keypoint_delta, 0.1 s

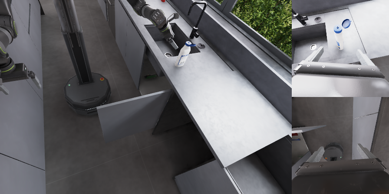R -463 576 400, 0 100 0, -93 0 -37, 110. L 267 533 854, 69 70 17, 12 12 -99, 110. Camera 1675, 12 81 58, 99 -15 0

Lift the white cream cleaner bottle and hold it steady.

R500500500500500500500501500 L506516488524482521491490516
